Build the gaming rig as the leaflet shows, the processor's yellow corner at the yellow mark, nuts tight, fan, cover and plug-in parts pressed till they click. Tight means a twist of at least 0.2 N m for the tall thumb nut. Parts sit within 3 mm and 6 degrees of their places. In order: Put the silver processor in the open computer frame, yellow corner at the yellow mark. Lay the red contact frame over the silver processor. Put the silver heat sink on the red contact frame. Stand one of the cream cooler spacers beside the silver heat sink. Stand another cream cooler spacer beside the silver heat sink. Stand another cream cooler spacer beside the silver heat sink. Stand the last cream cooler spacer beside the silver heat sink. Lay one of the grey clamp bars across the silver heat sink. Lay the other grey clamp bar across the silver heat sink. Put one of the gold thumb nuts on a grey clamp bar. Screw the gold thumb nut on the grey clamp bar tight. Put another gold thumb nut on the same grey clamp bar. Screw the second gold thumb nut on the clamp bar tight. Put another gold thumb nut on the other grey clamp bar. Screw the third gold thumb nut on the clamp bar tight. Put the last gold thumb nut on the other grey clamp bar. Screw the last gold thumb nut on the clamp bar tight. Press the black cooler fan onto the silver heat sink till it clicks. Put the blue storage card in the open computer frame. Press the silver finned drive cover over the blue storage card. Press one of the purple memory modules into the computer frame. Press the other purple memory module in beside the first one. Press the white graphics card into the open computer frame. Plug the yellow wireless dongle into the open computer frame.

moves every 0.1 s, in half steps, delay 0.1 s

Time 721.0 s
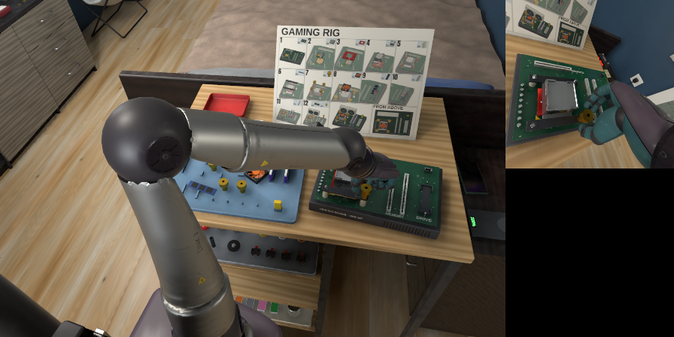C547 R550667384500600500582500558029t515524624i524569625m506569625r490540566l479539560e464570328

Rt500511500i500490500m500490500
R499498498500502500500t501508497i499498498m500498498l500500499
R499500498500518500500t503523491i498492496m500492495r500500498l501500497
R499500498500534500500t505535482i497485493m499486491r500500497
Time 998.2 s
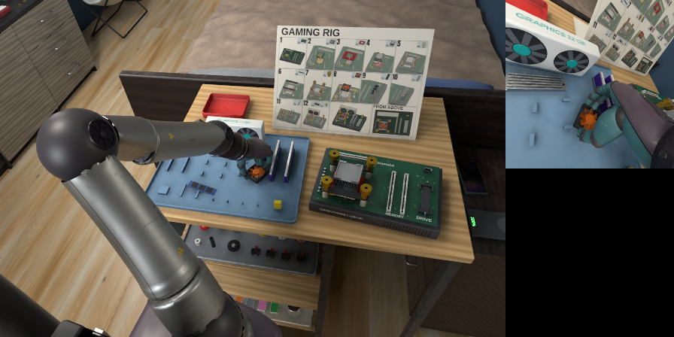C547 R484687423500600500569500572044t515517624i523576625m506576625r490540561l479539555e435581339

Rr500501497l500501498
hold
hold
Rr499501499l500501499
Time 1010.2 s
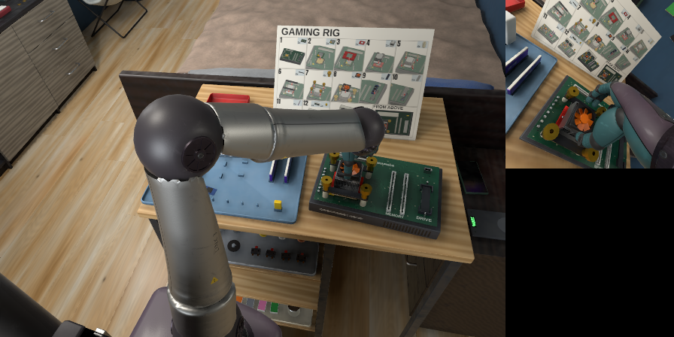C547 R543662400500600500533500595059t515510624i524583625m506583625r490542563l478540557e472570328

Rr500499501l501500502
Rr500499501
Rr500499501
Rl500499501
hold
R501500497
R501502497
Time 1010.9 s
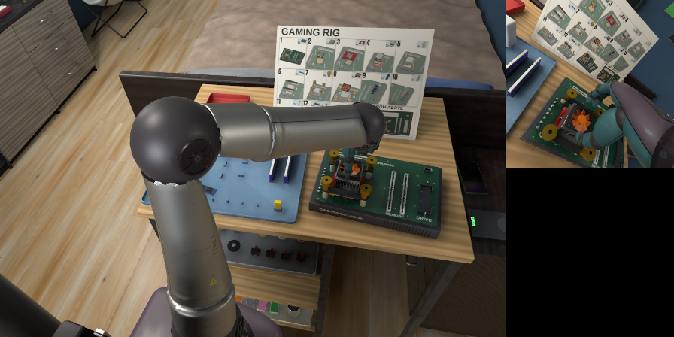C547 R543660400500600500533500595058t515510624i524583625m506583625r490540566l479539560e472570327

hold
R499502498
hold
hold
hold
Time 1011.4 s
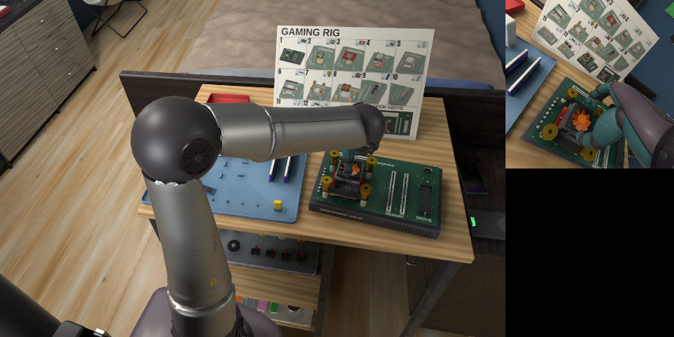C547 R543660400500600500533500595058t515510624i524583625m506583625r490540566l479539560e472570327

hold
Rt499498501i499504501m500495499
Rt499491501i496511501m499482490
Rt500484500i494517499m499464469
Rt500482499i493517498m500467460
Rt500486498m501482463
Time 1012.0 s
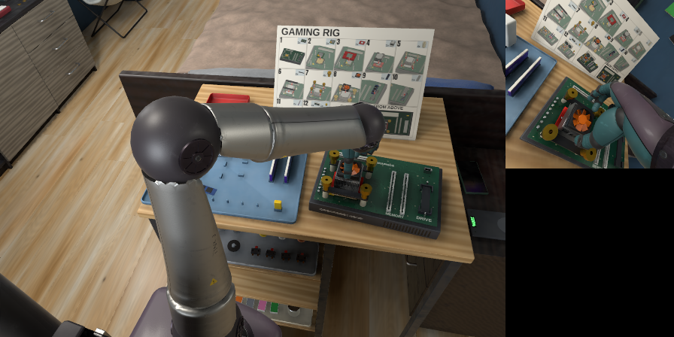C547 R543660400500600500533500595062t515501625i520594626m505562613r490540566l479539560e472570327

Rm501495479
hold
Rm500500497
hold
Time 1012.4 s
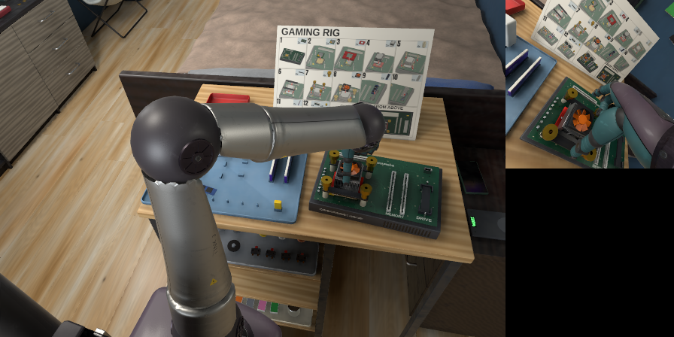C547 R543660400500600500533500595072t515488623i516605624m506543576r490540566l479539560e472570327

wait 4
R486490499t500506502i499491502
R466482502t500512502i499483502
R433478506501500502500t500511501
R405482509500502504500t500511500i500489500
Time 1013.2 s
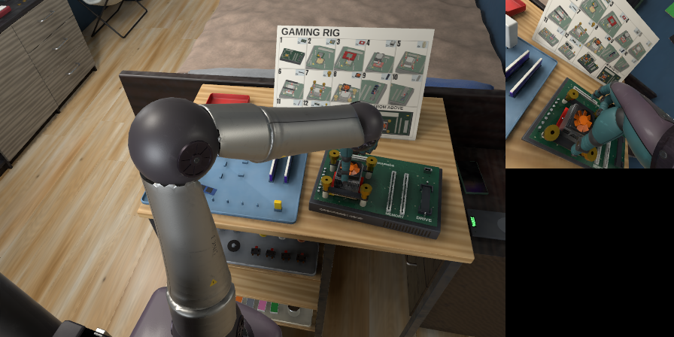C547 R541659400500600500533500595062t515493624i515596626m506544575r490540566l479539560e471570325

R383490512t500509499i500491499
R373496514501502506500t500511500i500490500
R369500516t500512500i500489500
R368504517501500506500t500512500i500489500
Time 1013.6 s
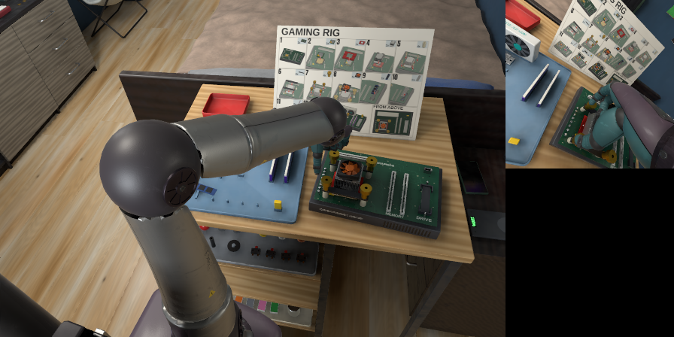C547 R524657402498600500534500594041t515507624i515582625m506544575r490540566l479539560e468568313

R368508517501500506500t500510500i500494500
R367512516501502506500t500509500i500495500
R368516515501502506500t501508499i502488498m500500499r500500499l500500499
R368520515501502506500t500502500i500498500m501500500r500500501l500501500
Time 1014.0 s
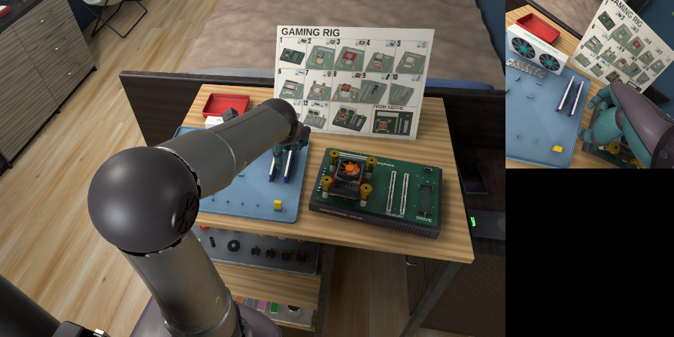C547 R501658405495600501534501594023t515520625i515572626m506544574r490540566l479539560e469568304

R371524515501502506500t501509498i501491498m500500499r500500499l500500499
R371528515501502506500t500500501i499505501m500500501r500500501l501500500
R371534515501502506500t500499500
R374538516501502506500l500500501
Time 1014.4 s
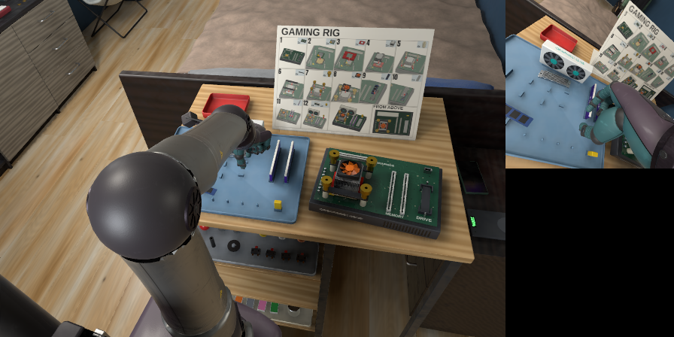C547 R479662408492600502535501594012t516527624i516565625m506544574r490540565l479539559e469568303

R378546516501502506500
R383556515501502506500t500499500
R395570512503502505500
R410578510e445510571
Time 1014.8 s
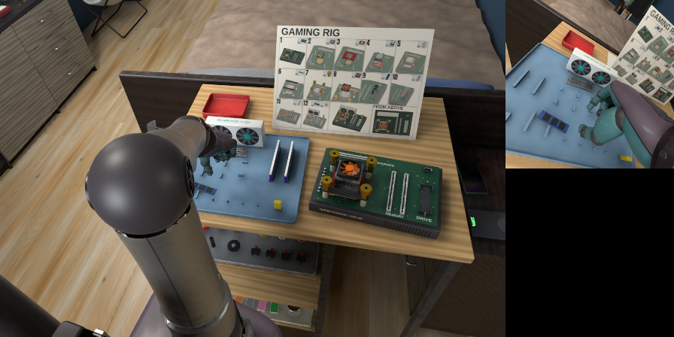C547 R458670411490599502536501593018t515524624i515570626m506544575r490540566l478539560e466568311

R439574504502500503500e443512560
R465562500
R487540498
hold
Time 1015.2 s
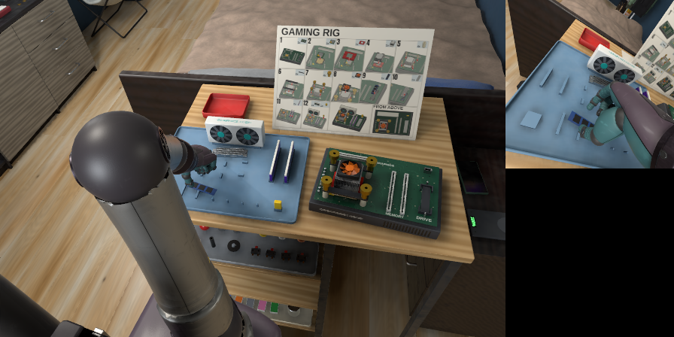C547 R446682413488599503536501593019t515523624i515570626m506544575r490540566l478539560e458569321

hold
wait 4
R503498501
hold
hold
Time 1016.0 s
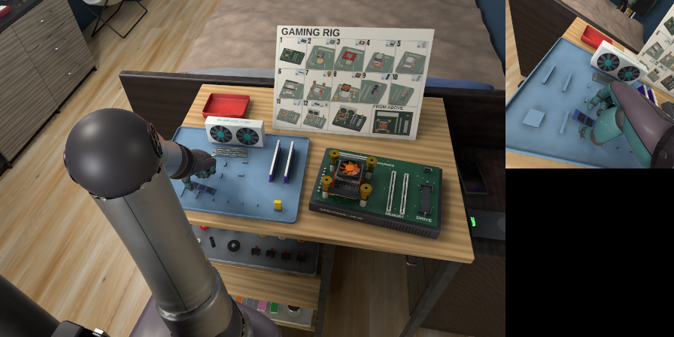C547 R445685413488599504536501593019t515523624i515570626m506544575r490540566l478539560e456570323

hold
hold
R499508498
R499518498497502499500
R498524497
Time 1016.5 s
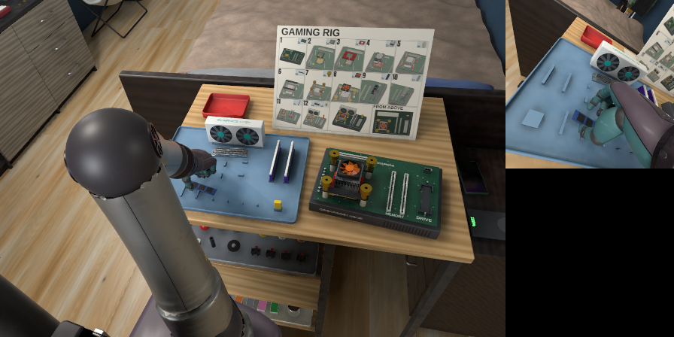C547 R445685413488599504536501593019t515523624i515570626m506544575r490540566l478539560e455570323

R501522497
R501514497499500498500
hold
hold
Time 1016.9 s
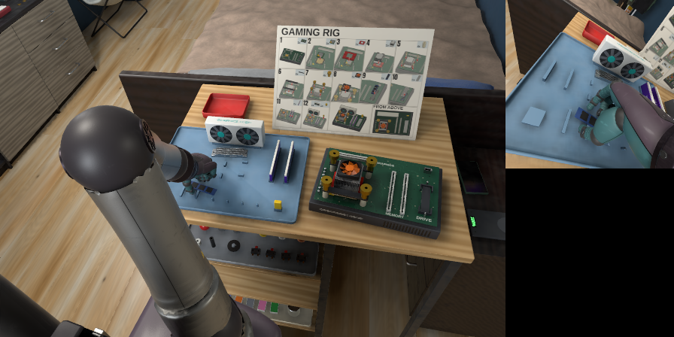C547 R445689413488599502537502593019t515523624i515570626m506544575r490540566l478539560e452571326

hold
Rt500505500i500494500
hold
Ri500494499
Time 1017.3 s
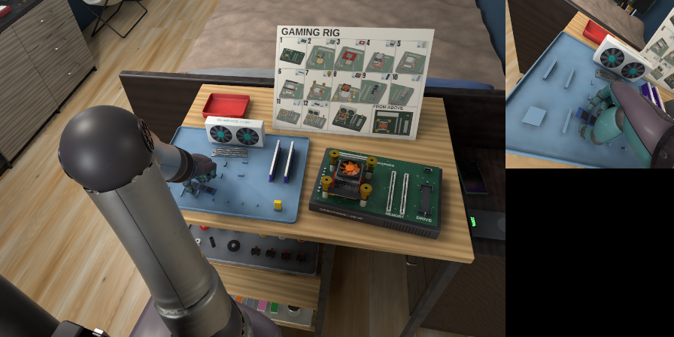C547 R445689413489599502536502593015t515525624i515568626m506544575r490540566l478539560e452571326

Rt500504500i500494499
Ri500495500
Rt500499500i500501500
Rt500503499i500497499m500500499r500500499l501500499
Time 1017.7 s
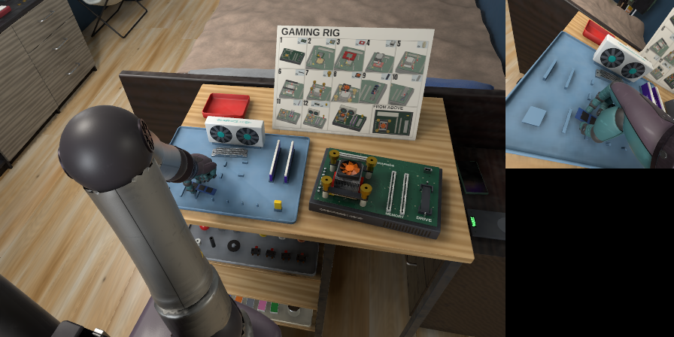C547 R445689413489599502536502593010t515528624i515563626m506544575r490540566l478539560e452571326

Rt501508498i501493497m500500497r500500497l501500497
Rt501511497i502490497
R502494499m500500497r500500497l501500497
R502490499t501511497m500500497r500500497l501500497
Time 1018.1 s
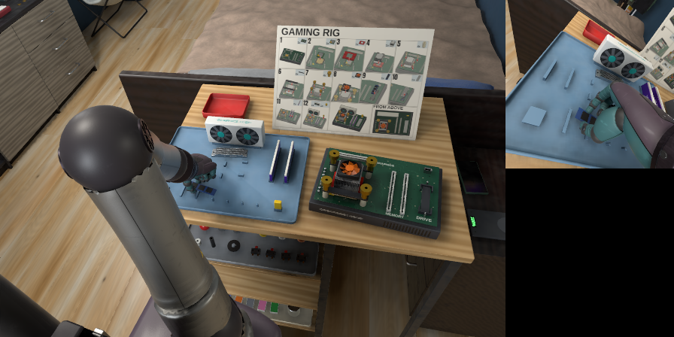C547 R445689413489599502536502593009t515529624i516562625m506544572r490540564l479539557e452571326

R502484499i501491497m500500497r500500497
R501482497i501490497m500500497r500500497l500500498
R501484497m500500497r500500497l500500498
hold
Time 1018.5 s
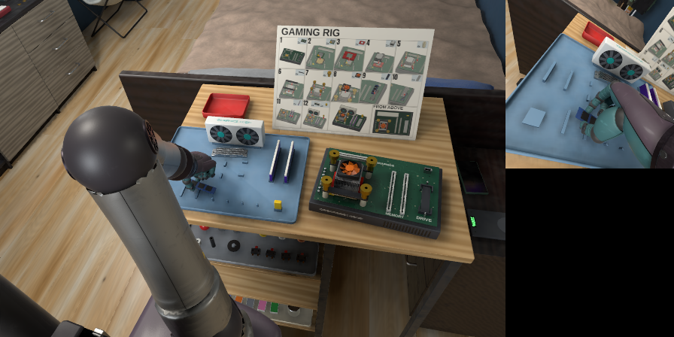C547 R445687413489599502536502593008t515530624i516562625m507544569r491540560l479539554e454571325

Rm500500497r499501498l500501498
hold
Rm500500497r500501498
hold
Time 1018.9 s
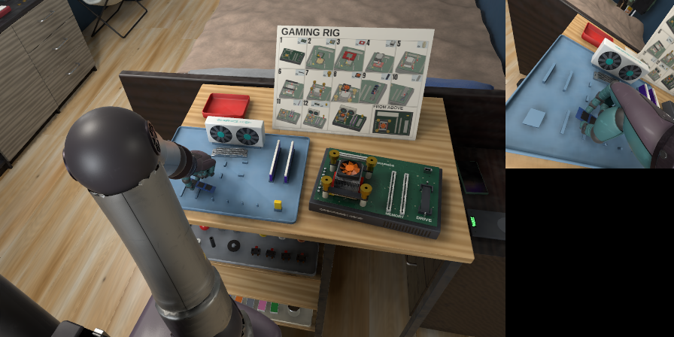C547 R445686413489599502537502593008t515530624i516562625m507544565r490540558l479540552e455570325

R503488498m500501498r500501499l500501499
R508468498500502500500
R525442494500508500500
R549418491500514500500r499502499l500501499
R578410485499524498500
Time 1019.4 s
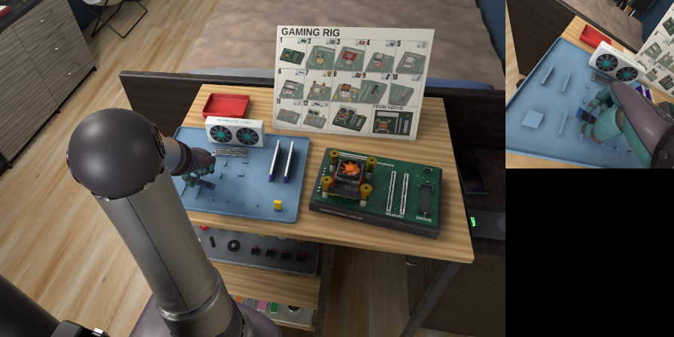C547 R446682413489599502538502593009t515530624i516562625m507545563r490541557l478541551e458569322

R601414481501530497500
R617426478500536496500
R626440477500540496500
R634450477498542497500
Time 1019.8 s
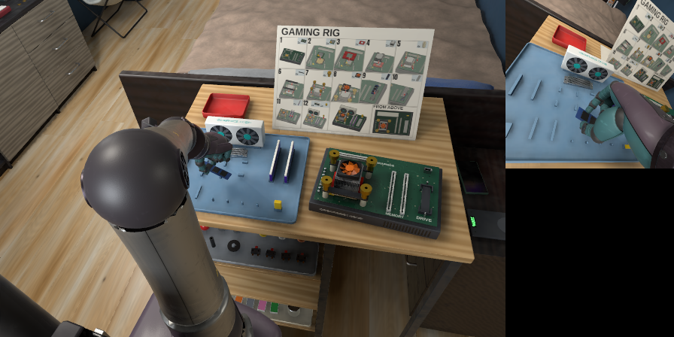C547 R461668410490599504552501586009t515530624i516562625m507545563r490543556l478542550e466568310

R637458475498542497500
R640464476498542497500
R640470476498544497500
R640474476497544495500
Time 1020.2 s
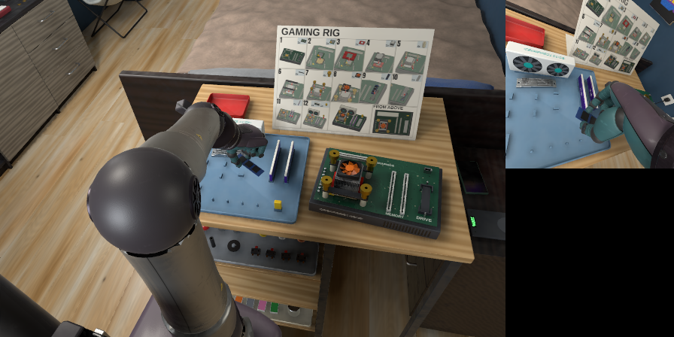C547 R483660407493600505571501571009t515530624i516562625m507545563r490543556l478542550e469567304

R640478476497544495500
R643482476497544495500
R643488476498544497500
R643492476496544498500
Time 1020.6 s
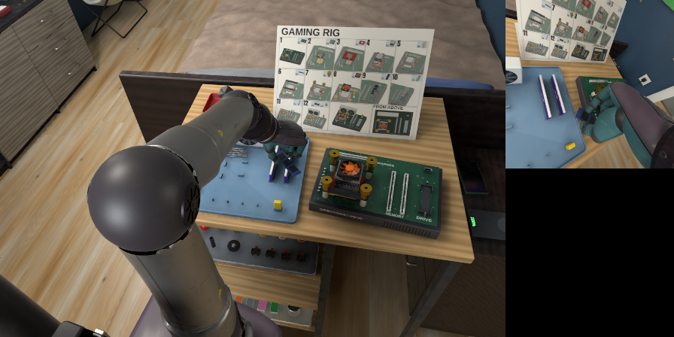C547 R507656403497600505586501550009t515530624i516562625m507545563r490543556l478542550e468567305

R643494476496544498500
R641496475495546496500
R641500475497546495500
R643504476498546497500e503518601
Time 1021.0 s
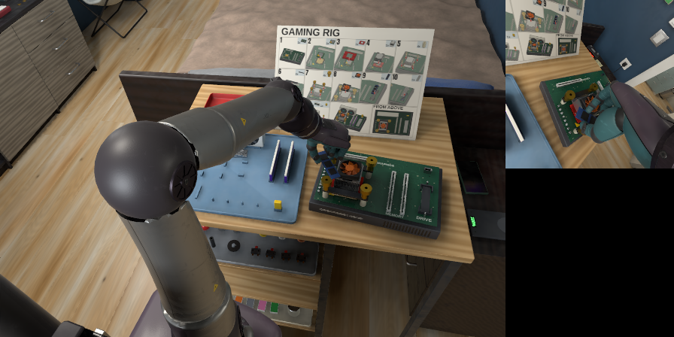C547 R531655399499600503596501527009t515530624i516562625m507545563r490543556l478542550e467568316

R643508476496544498500
R643514476496544498500
R640520476496544498500
R640528476496544498500
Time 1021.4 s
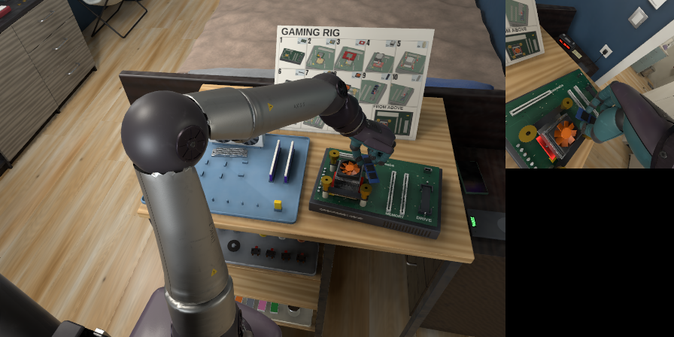C547 R555656395500600501600500501009t515530624i516562625m507545563r490543556l478542550e469572333

R638536477496542498500
R626550477497538499500
R610570480497534499500
R579580484499524498500
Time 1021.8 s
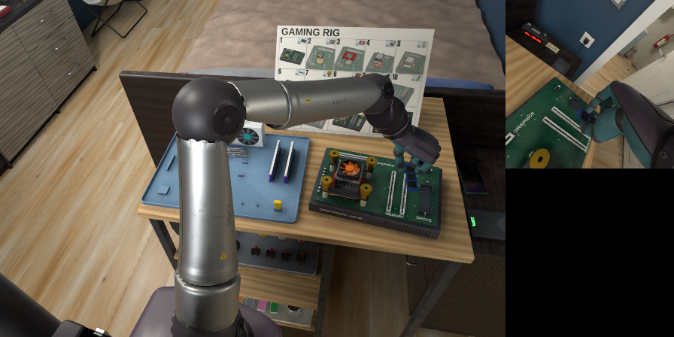C547 R578662391501600498597499476009t515530624i516562625m507545563r490543556l478542550e479581351

R544578492499514498500
R516558495
R502532496
hold
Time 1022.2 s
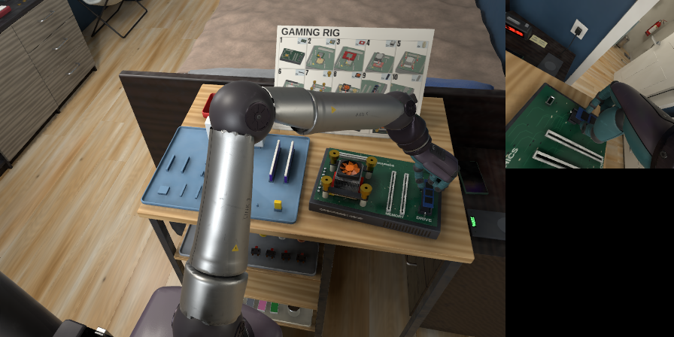C547 R588675390500600497594499465009t515530624i516562625m507545563r490543556l478542550e488590361

R499502498
hold
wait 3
R498500497
hold
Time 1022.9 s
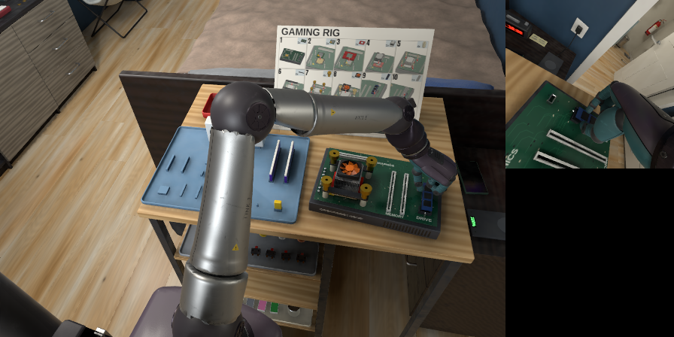C547 R588677390501600497594498465009t515530624i516562625m507545563r490543556l478542550e488590362

hold
hold
R498500501497500499500
R497504502495502496500
R497506502
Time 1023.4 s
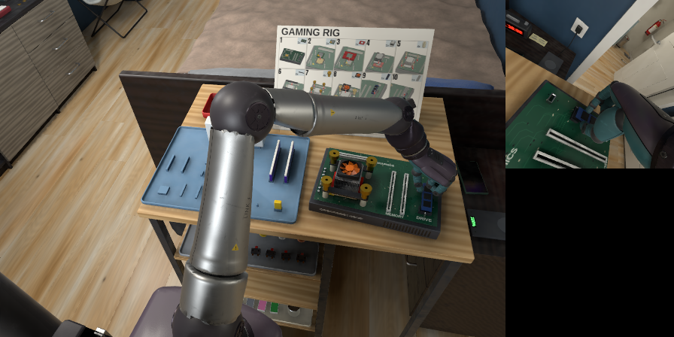C547 R588677389501600497594498465009t515530624i516562625m507545563r490543556l478542550e488590362

R498508501496500498500
R501506497
R501506497
hold
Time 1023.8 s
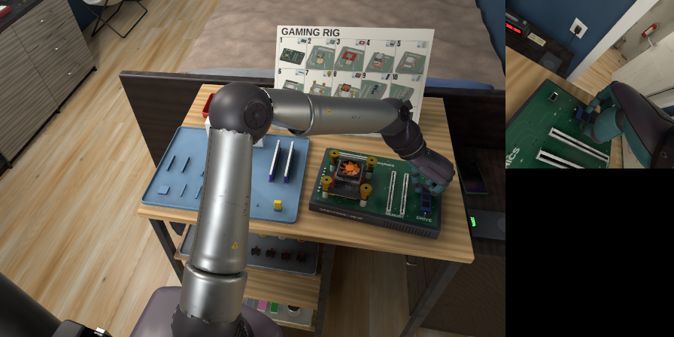C547 R588678390502600494594496465009t515530624i516562625m507545563r490543556l478542550e487592364

hold
hold
Rt501505499i501495499
R499500498t500499500i500499500
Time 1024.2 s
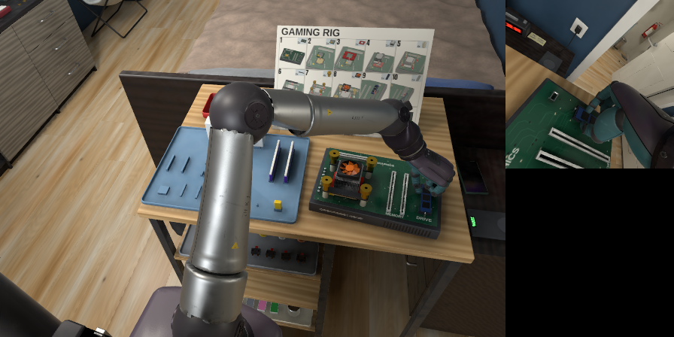C547 R588679390502600494594496465009t515530624i516562625m507545563r490543556l478542550e487592364

Rt500498500i500502500
Rt500496500i500503500
hold
hold
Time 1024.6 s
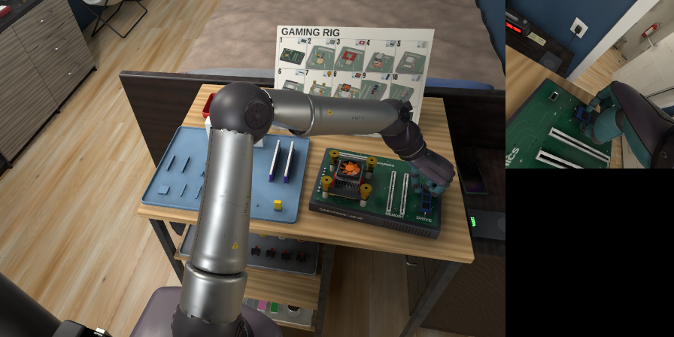C547 R588679390502600494594496465012t515528623i516565625m507545563r490543556l478542550e487592364

Rt500497501
hold
R499492498t500496501
R499478498t500496500
R499472498
Rt500501500i500502500m500499505r500498504l500498504
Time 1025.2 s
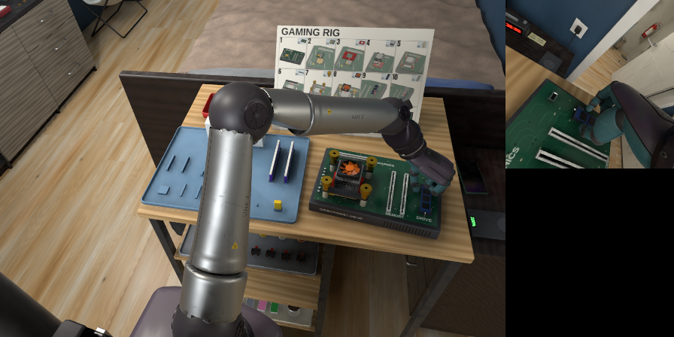C547 R588677390502600494594496465017t515524624i516566625m507545563r490543556l478542550e487591363

Rt500501500i499503500m500500506r500499504l500499503
Rm500500506r500498507l501498506
Rm500500503l501499502
Rm500500502r500500504l500500502
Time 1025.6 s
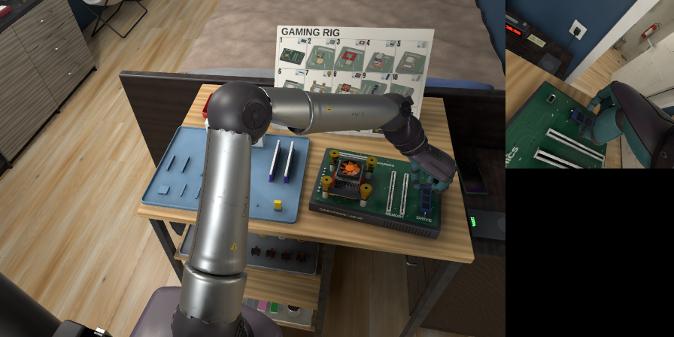C547 R588675390502600494594496465017t515525624i515569625m507545569r490541562l478540555e486590362

Rm500499504r500500502l500500502
Rt500496501i500506501m499499507r500499501
Rt499485502i501517502m499501522
Rt500473501i504527500m497528545r500500501l501500502
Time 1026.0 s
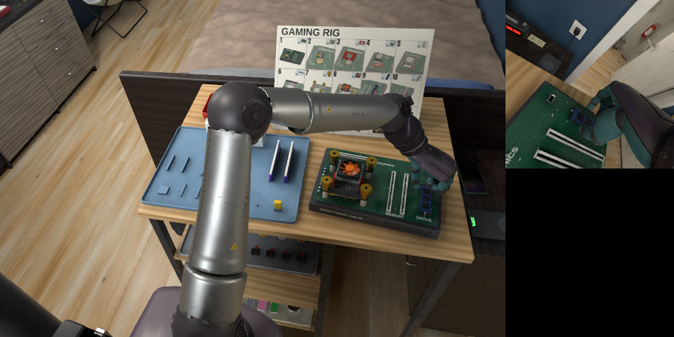C547 R588675390502600494594496465020t515523624i515573626m506543575r490540564l478539558e487590362

Rt500469498i507525498m498552546
Rt500477497i506519497m501554528r500500501
Ri505511498m503538508r500500501
Rt500496499m502518500
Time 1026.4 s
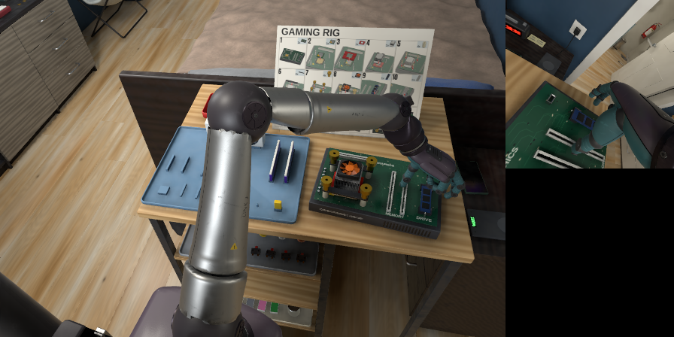C547 R588675390502600494594496465094t515490624i522603625m505594625r490540566l479539559e487590362

hold
R499496498t500504501i500496501m500498500
R497480499t500509502i500492502m500493500r500500499
R490458503t500503501i500497501m500497500r501500500
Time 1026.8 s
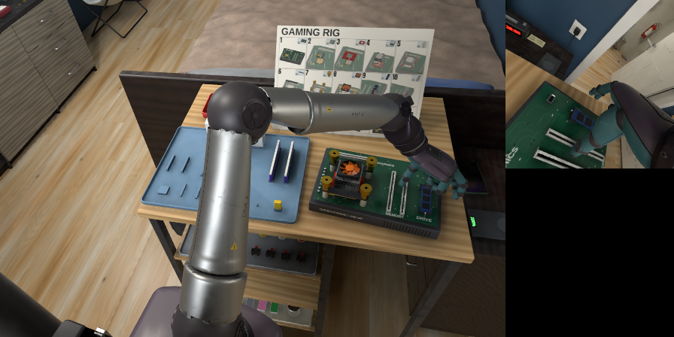C547 R588675390502600494594496465096t515490624i523603625m506604625r490540566l479539559e487590362

R468432513
R440416525501498502500
R407414540503494501500r499500500
R383422550503492501500r499500500
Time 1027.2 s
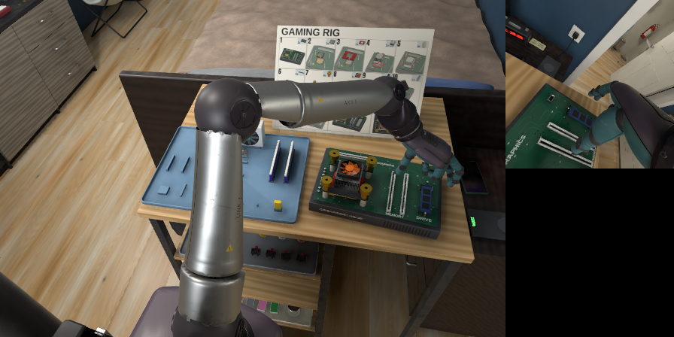C547 R582664393502600495594496466095t515492624i524602625m506602625r491540566l479539559e483587359

R367438558501492502500
R359452560501492502500
R355464562501492502500
R353474562501492502500
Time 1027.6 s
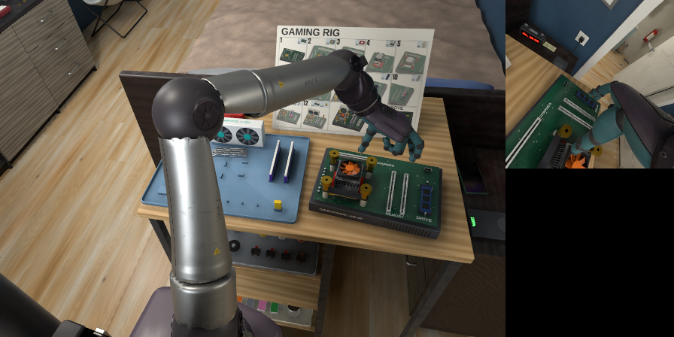C547 R560654403502600496595497470095t515492624i524602625m506602625r490540566l479539559e470580352

R351484563501492502500
R351492563501492502500
R352498564501492502500
R352504564502492503500
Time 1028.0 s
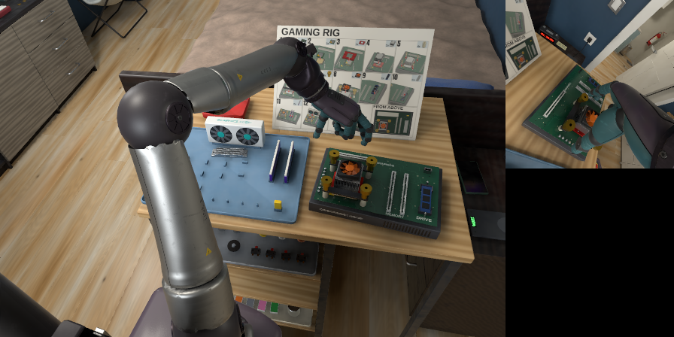C547 R535651413502600497597497475095t515492624i524602626m506602625r490540566l479539559e460578347

R352510564502492503500
R354518563502492503500
R353526562501492502500
R355532562501492502500
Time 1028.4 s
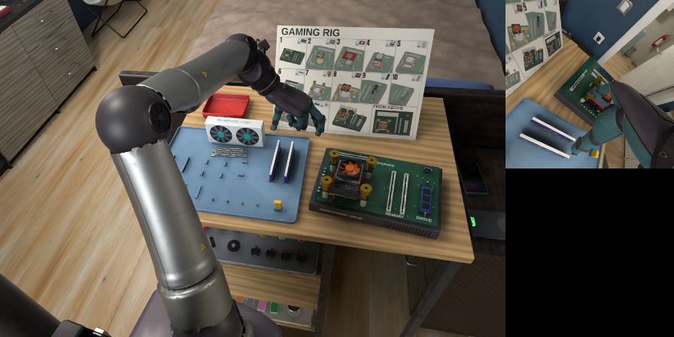C547 R510653425501600498598498479095t515492624i524602626m506602625r490540566l479539559e452579348

R357542561501492502500
R362552558502492503500
R367568555502492503500
R377582552504492502500
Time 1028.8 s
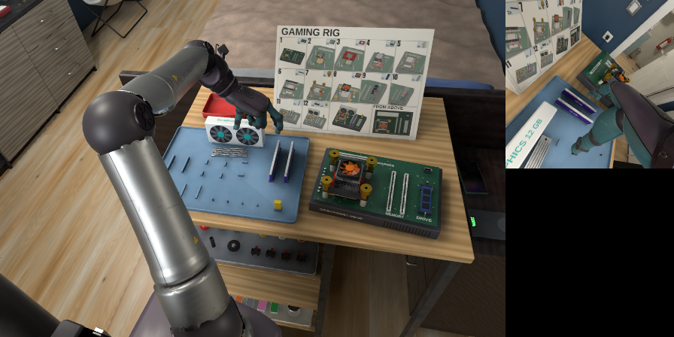C547 R486661435501600499599499484095t515492624i524602626m506602625r490540566l479539559e444585352

R398596544
R420602535501496502500
R451592520
R473572509501498502500
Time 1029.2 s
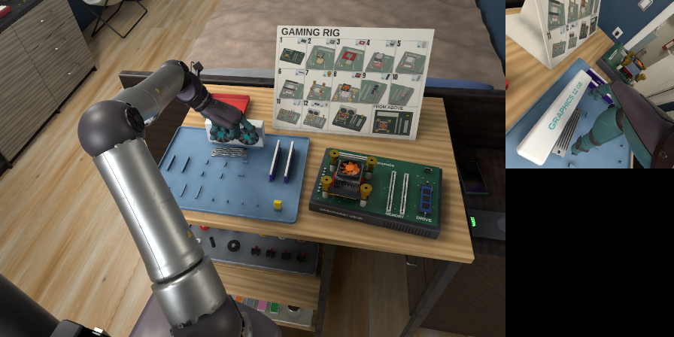C547 R469677443500600500599500487095t515492624i524602626m506602625r490540566l479539559e436593360

R489544502
hold
hold
hold
